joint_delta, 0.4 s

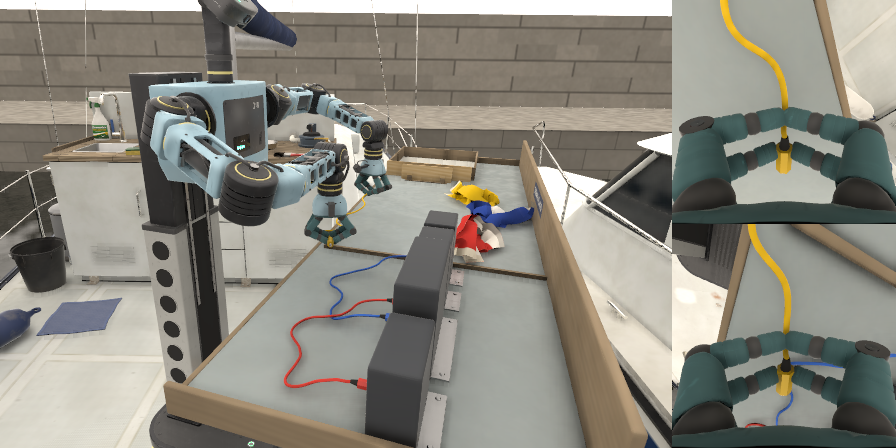R joints 69 29 -85 117 71 -93 62, 354 -40 59, 0 0 -100, 91 42 0, 0, tips 19 -5 107, 19 7 107, -19 13 107, -19 -11 107. L joints 54 92 -70 123 82 -76 7, 356 383 60, 0 0 -100, -91 42 0, 0, tips 19 5 107, 19 -6 106, -19 -11 107, -19 12 107. Torso joints 714. Base. Camera 686 -987 493, -29 89 -35, 95 32 1

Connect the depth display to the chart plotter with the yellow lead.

R558497518431561492116500t500515484i500478474m500476475r500523476 L541387549450503397229501t500485485i500521476m500522477r500477476 B500500500
